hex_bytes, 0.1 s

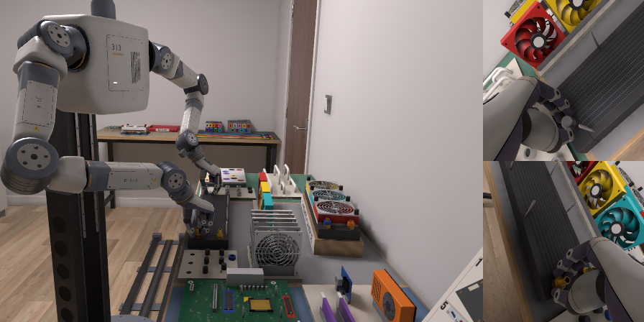R -118 453 998, 0 100 0, 70 0 71, 12, tips 15 33 124, 24 60 125, 6 60 125, -10 40 61, -21 40 55. L -111 452 1393, 0 100 0, -98 0 18, 12, tips 15 -32 124, 24 -60 125, 6 -59 125, -9 -40 62, -21 -39 56. Base. Camera 1299, 1 22 97, 100 -3 0

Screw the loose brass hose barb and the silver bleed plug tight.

800800800802805A7AFFF80681B7F38008008008017EC7F98008008008008008008008008007FF7FAA5CFFC8007EA7F17FB8107FB8028147F38018017ED7F77F97F0800800800
